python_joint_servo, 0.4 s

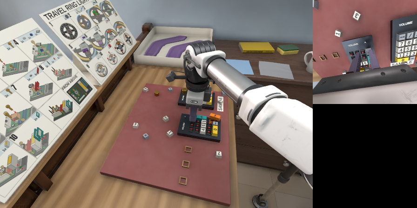R joints -66 108 82 123 71 88 -59, 633 17 936, 0 1 -100, 3 -100 -1, 24. Torso joints 570. Camera 606 467 1387, 25 -70 -67, -96 -28 -6
arm.servo_j([-1.159, 1.878, 1.424, 2.139, 1.239, 1.533, -1.028])
arm.gripper.move(0.024)
torso.move(0.570)

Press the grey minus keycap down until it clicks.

arm.servo_j([-1.162, 1.857, 1.466, 2.149, 1.276, 1.511, -1.024])
